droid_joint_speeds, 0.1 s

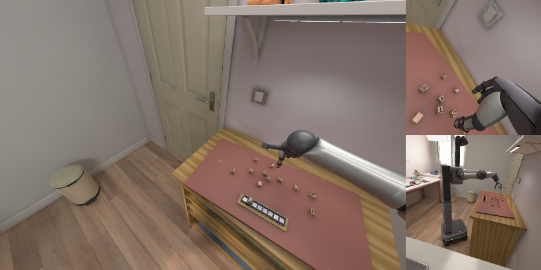R joints 126 72 55 110 -114 -72 70, 514 -314 1039, -1 0 -100, 87 -49 -1, 39, tips 12 4 105, 12 75 105, 5 36 62, -9 34 55. Torso joints 805. Base. Head 0 40. Camera 135 -2 1488, 77 0 -64, 0 -100 0

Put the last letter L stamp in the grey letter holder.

[-0.39, -0.46, 0.13, -1.15, 0.41, 0.56, -0.69, 0.51, 0.000, 0.000, 0.000, 0.000, 0.000, 0.000, 0.000, 0.000, 0.000, 0.000, 0.000, 0.000, 0.005, 0.000, 0.000, 0.00, 0.00, 0.00]
